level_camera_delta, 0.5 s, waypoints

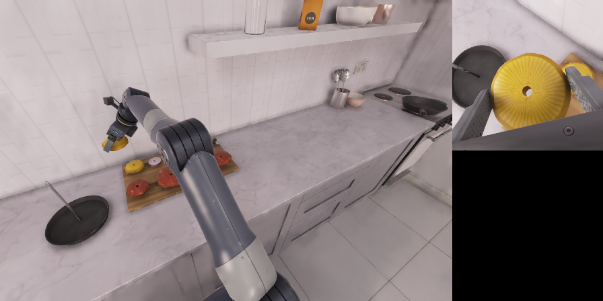R -431 432 585, -64 77 5, 8 1 100, 88. Base. Camera 701, 0 63 77, 100 0 0

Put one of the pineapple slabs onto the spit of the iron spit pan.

R367493348500476500499 B500500500
